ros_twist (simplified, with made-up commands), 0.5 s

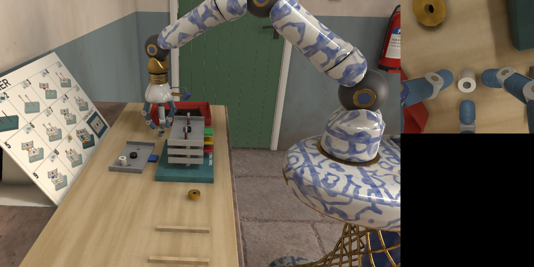R 596 -159 48, 0 0 -100, 70 72 0, 34, tips 0 -25 146, 22 12 146, -21 12 147. Base. Camera 440 758 487, 3 -89 -45, -100 -4 2

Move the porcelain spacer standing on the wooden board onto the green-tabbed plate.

twist: {linear: {x: 0.000, y: 0.000, z: -0.026}, angular: {x: 0.00, y: 0.00, z: 0.00}}
gripper: {position: 0.016}
thumb: {thumb_x: 0.000, thumb_y: 0.014, thumb_z: 0.000}
index: {index_x: -0.010, index_y: -0.005, index_z: 0.000}
middle: {middle_x: 0.013, middle_y: -0.009, middle_z: 0.000}
cmd_vel: {linear: {x: 0.000, y: 0.000}, angular: {z: 0.000}}
